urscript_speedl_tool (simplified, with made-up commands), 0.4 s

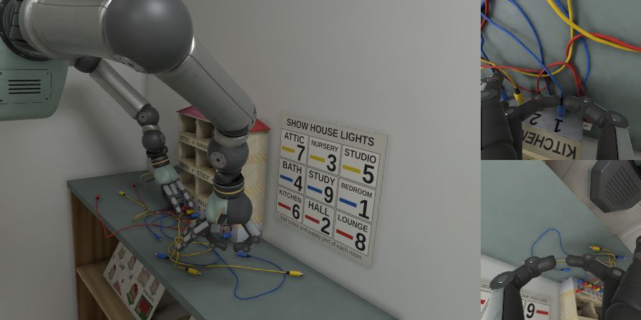R -5 411 835, 4 97 25, -98 0 17, 12, tips 0 -16 129, 23 102 129, 0 14 131, -23 103 129. L -200 526 1374, 31 95 -9, -52 24 82, 2, tips 0 12 129, 23 -87 141, 0 -8 130, -23 -87 141. Base. Camera 542, 1 25 97, 100 -4 0

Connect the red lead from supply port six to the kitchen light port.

right: speedl(in_tool([0.000, 0.000, 0.000, 0.00, 0.00, 0.00]), a=5)
right: rq_move(231)
right: set_thumb([0.000, 0.000, 0.000])
right: set_index([0.000, 0.000, 0.000])
right: set_middle([0.000, 0.000, 0.000])
right: set_ring([0.000, 0.000, 0.000])
left: speedl(in_tool([0.030, -0.005, -0.040, -0.01, -0.01, -0.02]), a=5)
left: rq_move(230)
left: set_thumb([0.000, 0.003, 0.001])
left: set_index([0.000, -0.012, -0.009])
left: set_middle([0.000, -0.007, 0.001])
left: set_ring([0.000, -0.020, -0.016])
set_base([0.000, 0.000, 0.000])
